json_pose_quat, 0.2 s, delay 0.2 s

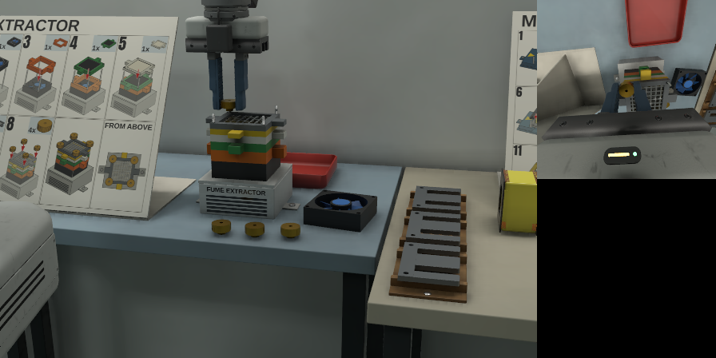R 461 -281 946, 0 0 -100, -20 -98 0, 23. Base. Camera -553 -398 1141, 95 6 -30, 6 -100 -1
{"arm": {"position": [0.461, -0.281, 0.946], "rotation": [0.001, 0.995, -0.103, 0.000], "gripper": 0.023}, "base": [0.000, 0.000, 0.000]}

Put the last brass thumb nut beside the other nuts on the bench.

{"arm": {"position": [0.461, -0.281, 0.952], "gripper": 0.000}}
